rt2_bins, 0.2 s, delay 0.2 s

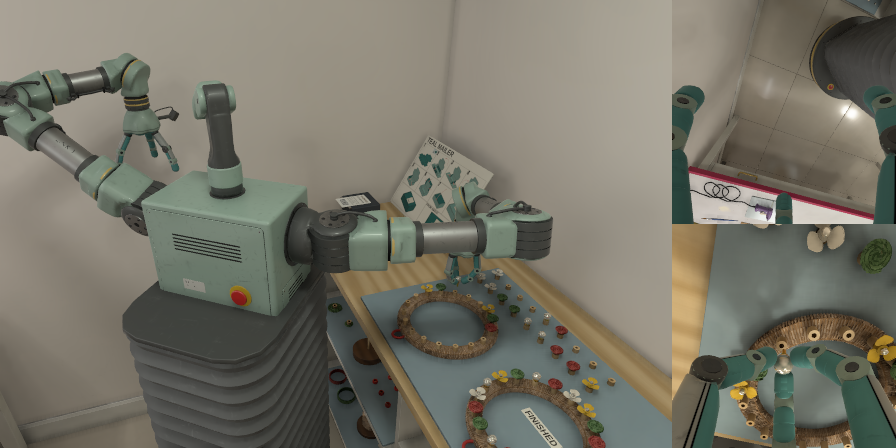R 421 -434 909, 1 0 -100, -89 -46 0, 14, tips 0 -16 146, 13 7 146, -12 7 146. L 264 399 1198, 0 0 -100, 0 -100 0, 142, tips 0 82 147, 71 -41 147, -71 -41 147. Base. Camera -695 -488 1657, 83 30 -48, 34 -94 -1

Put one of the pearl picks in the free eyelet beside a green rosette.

0 128 128 128 128 128 128 255 128 128 128 128 128 128 128 128 128 128 128 128 128 128 128 0 128 128 128 128 128 128 128 128 128 128 128 128
